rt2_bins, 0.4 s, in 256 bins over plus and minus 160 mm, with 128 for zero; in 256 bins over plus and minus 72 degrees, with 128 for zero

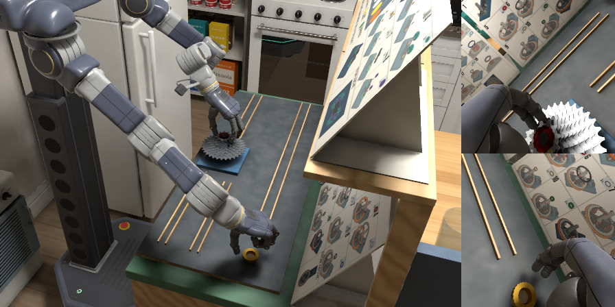R 618 -340 54, 1 0 -100, 78 63 0, 55, tips 15 11 124, 24 82 125, 6 82 125, -10 41 66, -21 39 59. L 437 7 105, 2 1 -100, -98 19 -2, 42, tips 15 -17 124, 24 -74 125, 6 -74 125, -10 -43 56, -22 -42 51. Base. Camera 780 -1077 899, -23 76 -61, 95 30 3

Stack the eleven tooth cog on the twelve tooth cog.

0 128 128 123 128 129 128 109 128 128 128 128 128 128 128 128 128 128 128 128 128 128 128 127 128 128 128 128 128 183 129 125 128 128 128 128 128 128 128 128 128 128 128 128 128 128 128 128
